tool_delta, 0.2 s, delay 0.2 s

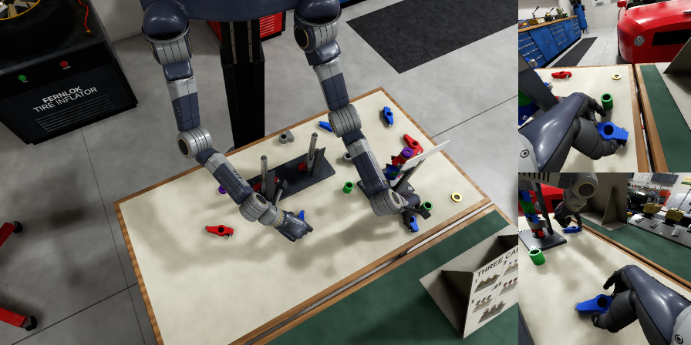R 123 1053 399, 29 88 37, 79 0 -62, 32, tips 15 14 124, 15 79 125, 7 44 74, -10 40 66, -22 39 60. L 508 1053 417, 37 89 -28, -60 0 -80, 32, tips 15 -14 124, 15 -79 126, 6 -44 74, -10 -41 66, -21 -39 60. Base. Camera 1094, -2 87 50, 100 2 0

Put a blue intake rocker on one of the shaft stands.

R499499499500500500499t500500500i500500500m500500500r500500500l500500500 L500500500500500500499t500500500i499500500m500500500r500500500l500500499 B500500500
